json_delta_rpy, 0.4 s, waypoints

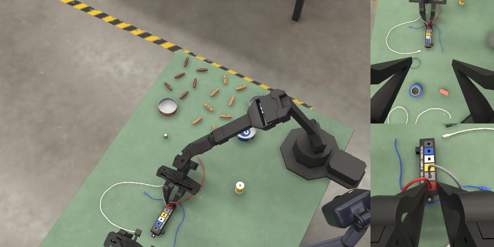R 369 -28 28, -3 64 -77, 100 7 1, 15. L 319 186 226, 7 -52 -85, -100 -8 -4, 66. Camera -81 549 1842, 28 -41 -87, -84 -55 0

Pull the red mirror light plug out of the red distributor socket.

{"right": {"position": {"x": -1.5, "y": 1.9, "z": -0.1}, "rotation": {"roll": 0.1, "pitch": 0.3, "yaw": 0.2}, "grip": 0.08}, "left": {"position": {"x": 0.2, "y": 0.1, "z": 0.0}, "rotation": {"roll": 0.1, "pitch": -0.1, "yaw": 0.0}}}
